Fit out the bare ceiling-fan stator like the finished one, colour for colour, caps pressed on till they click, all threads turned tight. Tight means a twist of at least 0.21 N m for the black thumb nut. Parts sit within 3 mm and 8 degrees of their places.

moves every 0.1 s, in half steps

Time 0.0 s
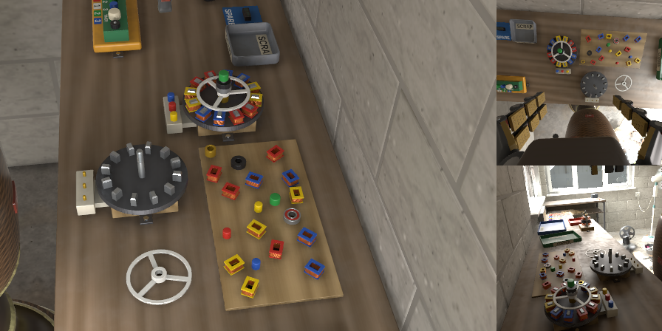C546 R470648493500600500526500403132e381539456

R498498498500500500460
R503508490500500500460
R508522481502500500460
R516542465
R523560454500500500460
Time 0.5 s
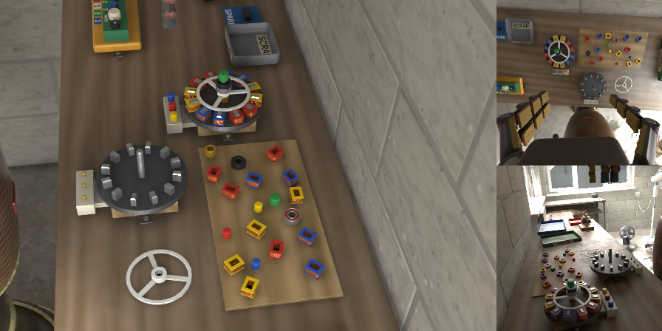C546 R473655489500600500526501403119e384540456

R530574445500500500460
R535580439500500498460
R535584437500500498460
R535584437498500498460
R535584437498500498460
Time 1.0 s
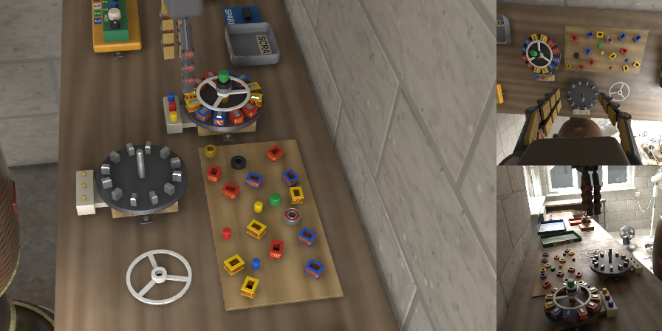C546 R482676474499600500526501403078e397545456

R535584437498500498460
R535586437500500498460
R535586437500500498460
R535584435500500498467
R535584437498500498500
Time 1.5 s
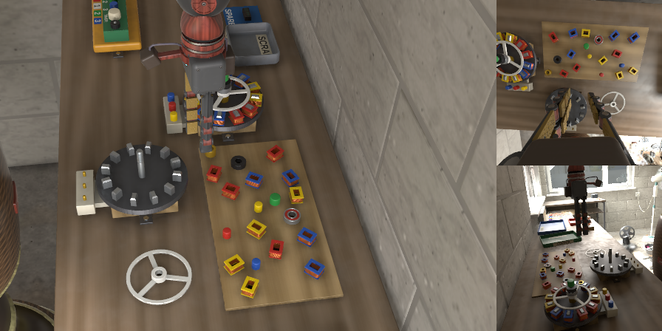C546 R490696460499600501526501403038e415554452

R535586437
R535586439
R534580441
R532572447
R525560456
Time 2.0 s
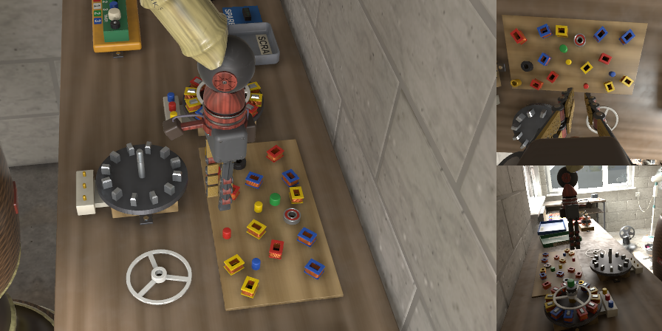C546 R499720444499600501526501403023e432567446

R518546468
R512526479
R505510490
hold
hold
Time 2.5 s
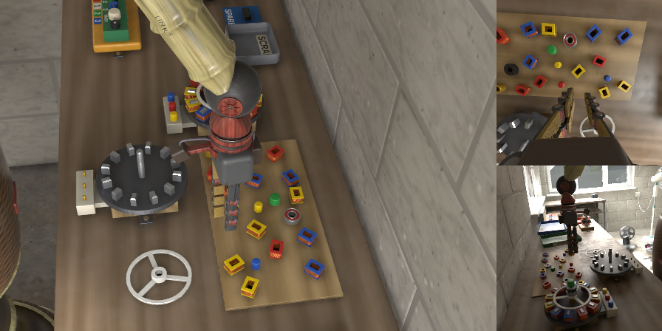C546 R501725440500600500526500403023e437573443

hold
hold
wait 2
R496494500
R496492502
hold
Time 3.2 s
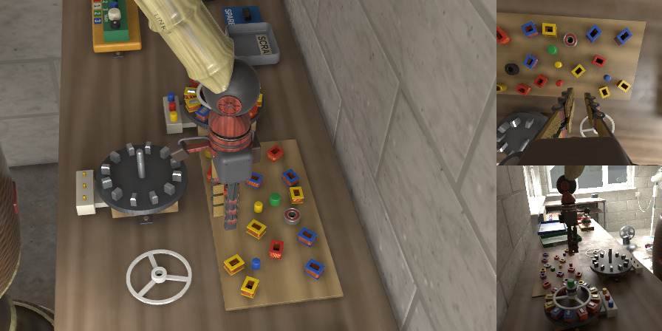C546 R501725440500600500526500403023e437572443

hold
R498498500
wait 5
R501498514
R503502530
R505504549
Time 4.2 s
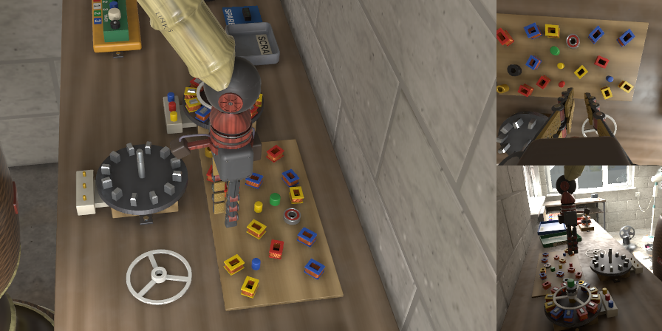C546 R502725443500600500526500403023e437573445

R506506557
R506504553
R504504539
R500500520
R499498508
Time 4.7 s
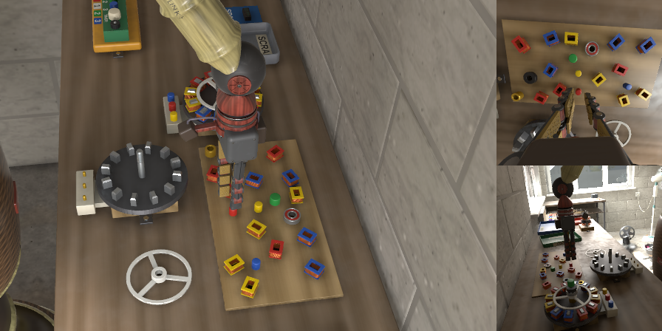C546 R503727454500600500526500403023e439574451

hold
hold
hold
R498512500
R498526502
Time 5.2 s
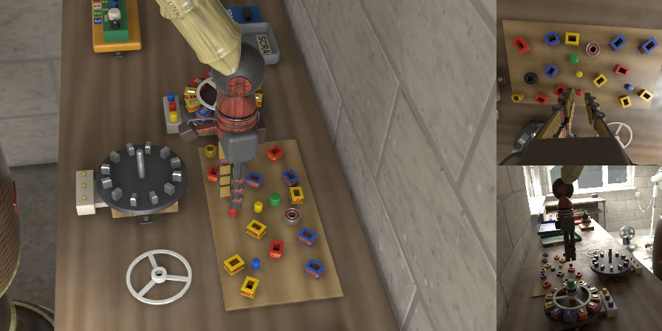C546 R503729454500600500526500403023e439575451

R498536502
R500532500500500500484
R496522500
R496510500
R498502500
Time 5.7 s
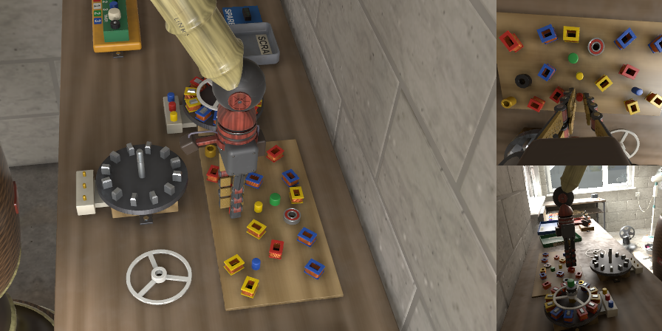C546 R504735454499600500526500403016e443580451

hold
hold
hold
hold
R498478500
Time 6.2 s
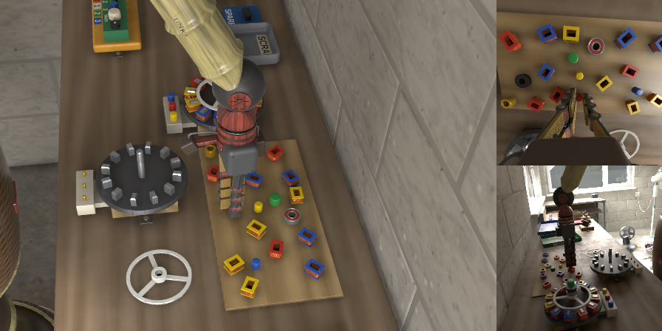C546 R504735454499600500526500403012e443580451

R494456499
R478430502500498498500
R453420505500496500500
R431418509500494500500
R415424509500492502500
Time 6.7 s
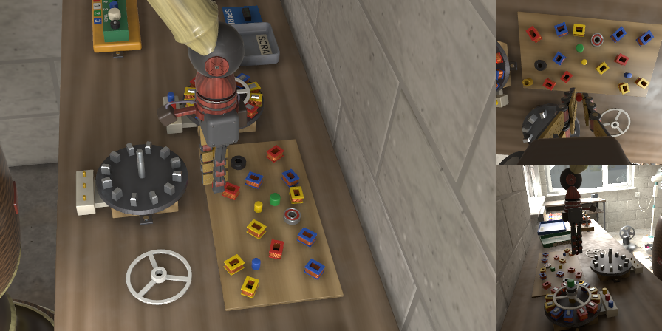C546 R494718456501600500529500404012e431567451

R404434510500492502500
R398442511500492502500
R392454513500492502500
R388462512500492502500
R386474512502492502500
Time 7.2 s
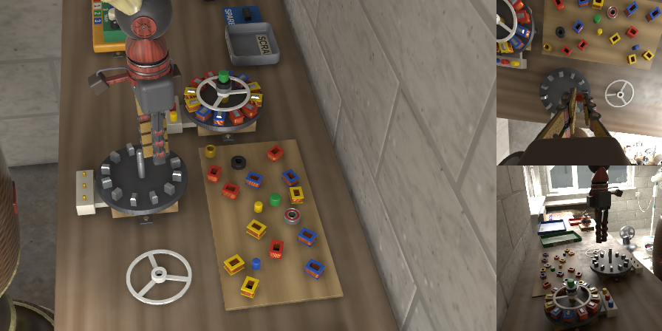C546 R470706459501600500535499406012e408553452

R386486512502492502500
R386508512500494504500
R390526511500494502500
R404544510500494502500
R423552508502494502500
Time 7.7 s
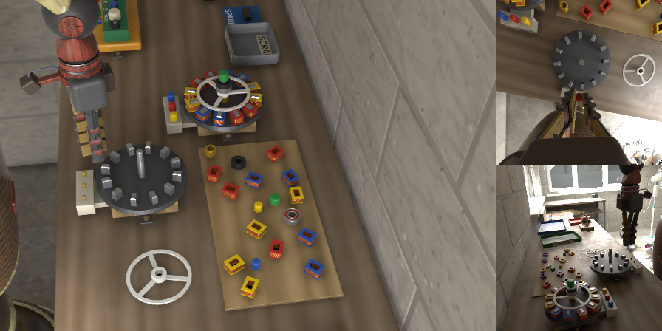C546 R441711463501600499541499409012e394549453

R445548504502496502500
R466538500
R482522500500498500500
R492508499
hold
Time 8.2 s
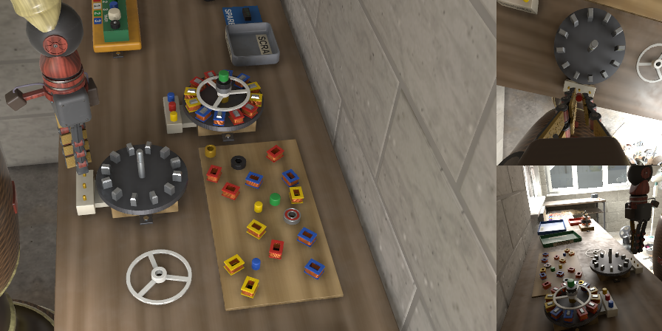C546 R435719463500600500543500410012e398552455

hold
R498498498
R498498498
hold
hold
hold
hold
R498498496
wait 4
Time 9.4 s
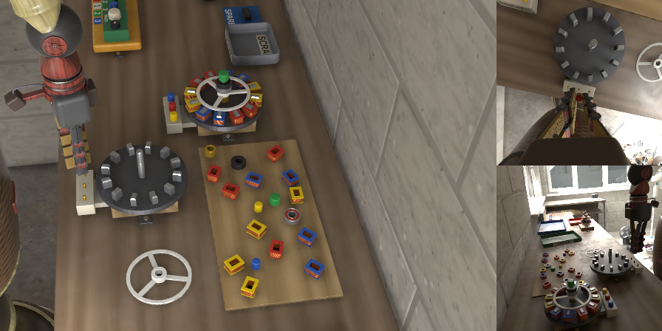C546 R435719463500600500543500410012e398552455

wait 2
R500516498
R500534500
R500540500
R500532500
R498520498
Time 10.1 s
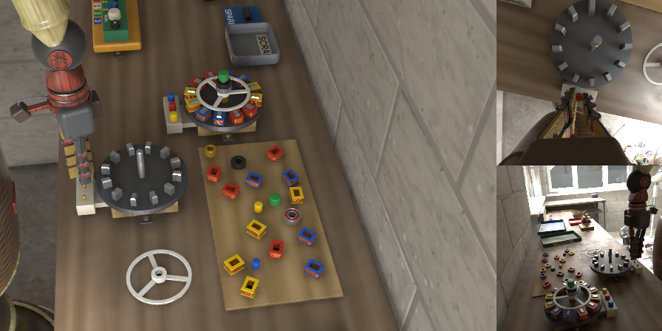C546 R435726463499600500543500410012e405557457

R496512498
R498504498
hold
R500498498
R500498498
hold
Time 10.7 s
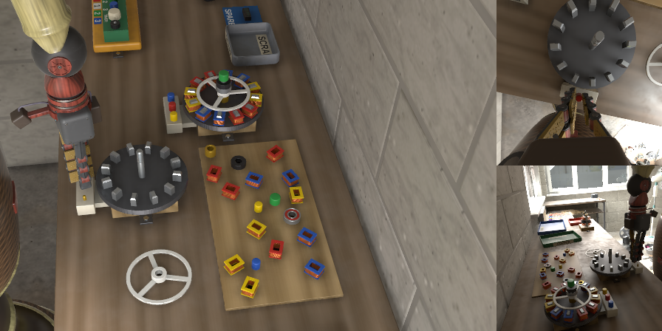C546 R435728463500600500543500410012e407559457

hold
R498502498
R498506498
R498512498
R498514498
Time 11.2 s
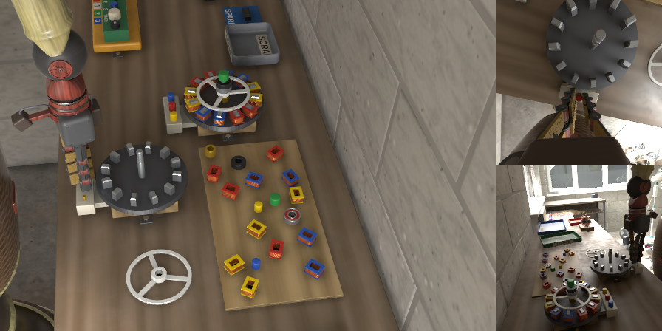C546 R435730463500600500543500410012e409560457

R498514498
R498516498
R498518498
hold
hold
R498508498
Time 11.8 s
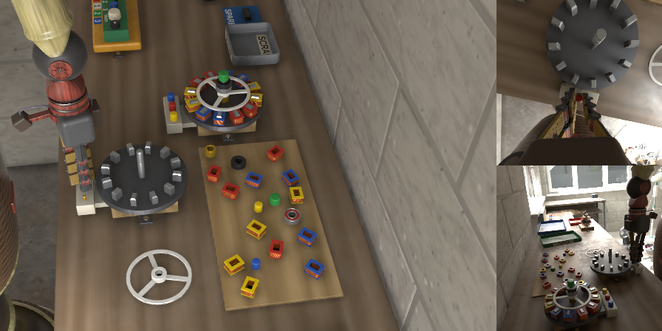C546 R435730463500600500543500410012e409560457

R498498498
R498494498
R498492498
hold
R498490498
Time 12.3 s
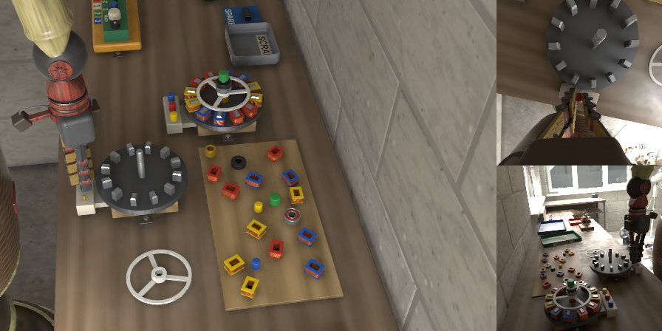C546 R435730463500600500543500410012e409560457

hold
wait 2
R498490498500500500510
R498490498500500500506
hold
hold
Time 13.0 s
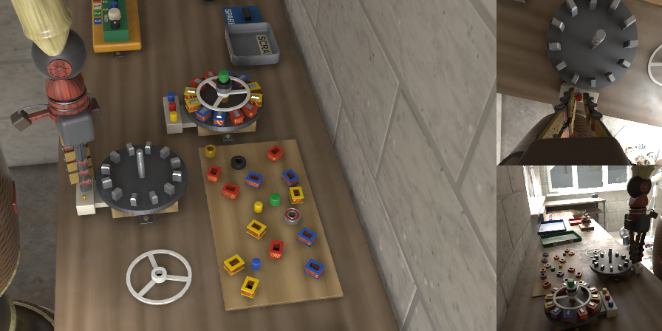C546 R435729463500600500543500410018e408559457

hold
hold
hold
hold
hold
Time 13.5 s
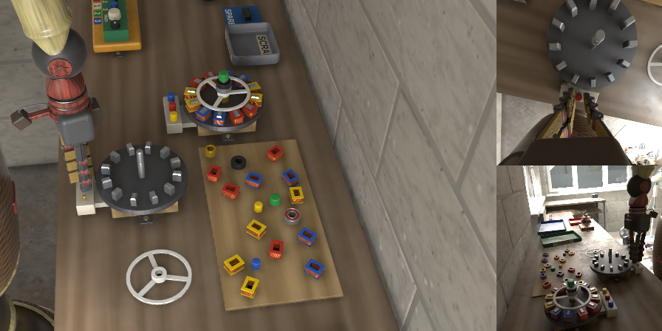C546 R435729463500600500543500410018e408559457

R498478498
R502456498
R517440492500504498500
R532440481500508500504
R566456467500520500500
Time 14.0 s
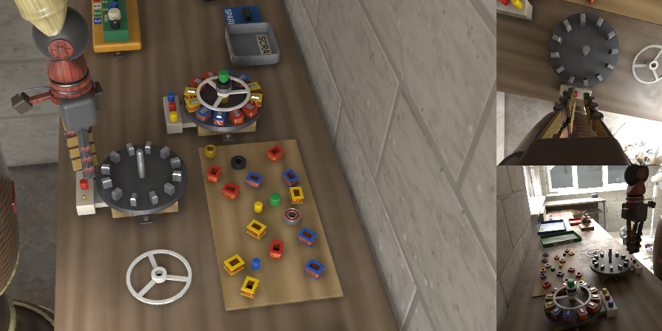C546 R440718461500600500539500408018e400553454

R591478455500530502500
R602494448500536502500
R604498447500538500500
R600500448500540498500
R600502448498540498500
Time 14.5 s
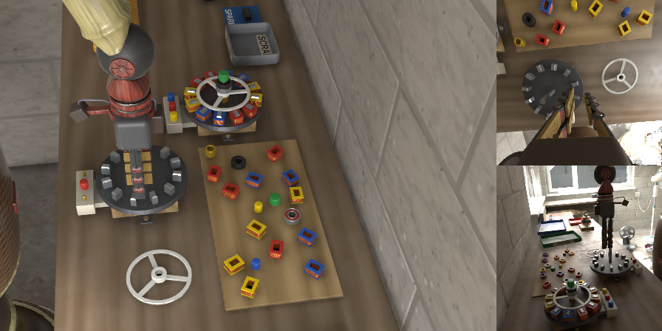C546 R465717448499600501508501400022e412556448

R600504450498540498500
R602508450498538500500
R602510450498538498500
R602514450498538498500
R600514450498540498500
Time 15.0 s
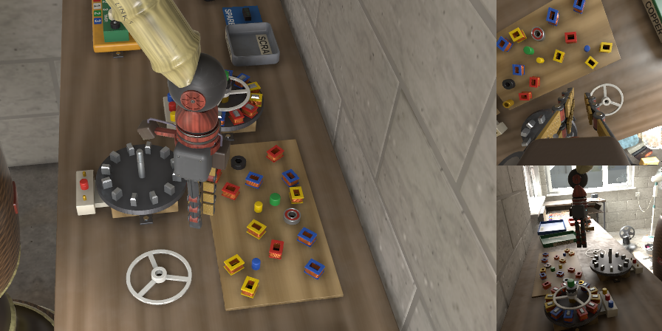C546 R489720437499600500477500403022e427566442

R598518452500538498500
R589520455500534498500
R578522462498528498500
R559520470498518498500
R542516480498510498500
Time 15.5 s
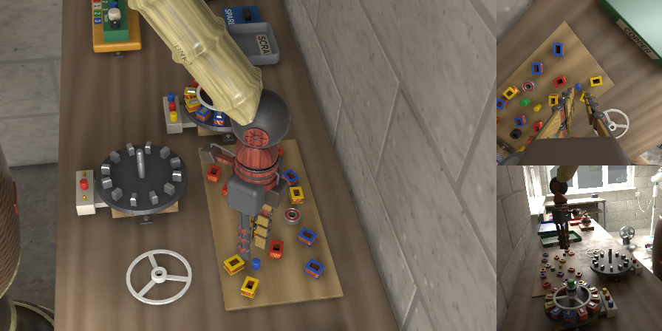C546 R512726425499600500451500413022e441578435

R521508490
hold
R498496502500500498500
hold
hold
hold
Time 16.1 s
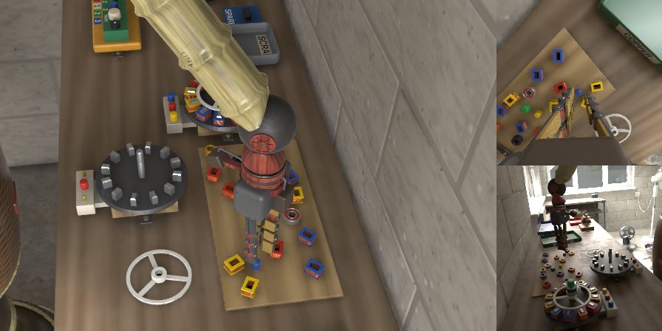C546 R514727424500600500450500413022e443580435

hold
hold
R498496504
hold
R498496504
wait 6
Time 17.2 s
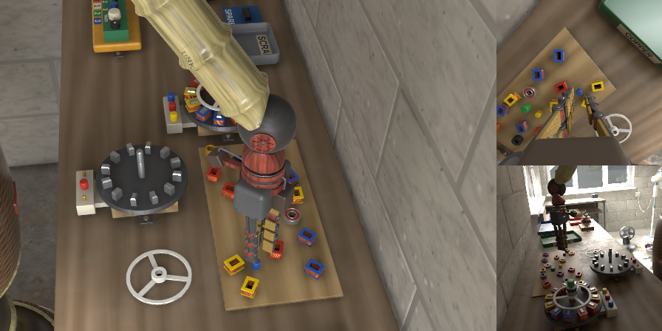C546 R514727425500600500450500413022e443580435

R496510502
R498526502
R496536502
R500530500500500500484
R498520500
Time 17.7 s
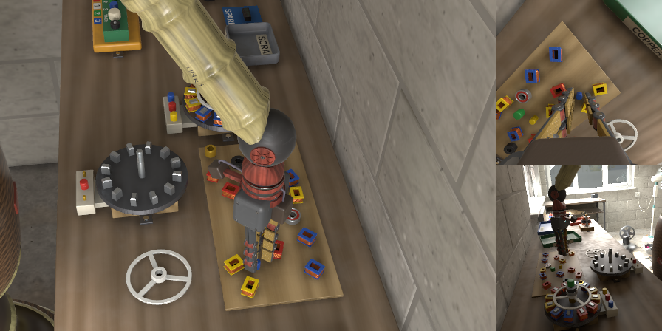C546 R514733425499600500450500413022e446584434

R498510500
R496502502
hold
hold
hold
